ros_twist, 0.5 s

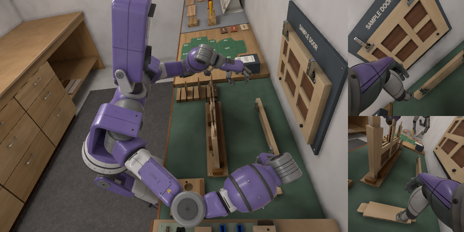R 531 -195 116, -19 -2 -98, 15 99 -5, 67, tips 15 5 125, 24 87 125, 7 88 125, -10 40 66. L 510 218 248, 24 14 -96, -97 7 -23, 40, tips 15 -19 125, 24 -74 125, 6 -74 125, -10 -40 66. Base. Camera 395 -691 908, -18 72 -67, 98 7 -19

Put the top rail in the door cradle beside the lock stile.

right_twist: {linear: {x: 0.027, y: -0.021, z: -0.112}, angular: {x: 0.08, y: 0.07, z: 0.39}}
right_gripper: {position: 0.067}
right_thumb: {thumb_x: 0.000, thumb_y: 0.000, thumb_z: 0.000}
right_index: {index_x: 0.000, index_y: 0.000, index_z: 0.000}
right_middle: {middle_x: 0.000, middle_y: 0.000, middle_z: 0.000}
right_ring: {ring_x: 0.000, ring_y: 0.000, ring_z: 0.000}
left_twist: {linear: {x: 0.000, y: 0.000, z: 0.000}, angular: {x: 0.00, y: 0.00, z: 0.00}}
left_gripper: {position: 0.040}
left_thumb: {thumb_x: 0.000, thumb_y: 0.000, thumb_z: 0.000}
left_index: {index_x: 0.000, index_y: 0.000, index_z: 0.000}
left_middle: {middle_x: 0.000, middle_y: 0.000, middle_z: 0.000}
left_ring: {ring_x: 0.000, ring_y: 0.000, ring_z: 0.000}
cmd_vel: {linear: {x: 0.000, y: 0.000}, angular: {z: 0.000}}
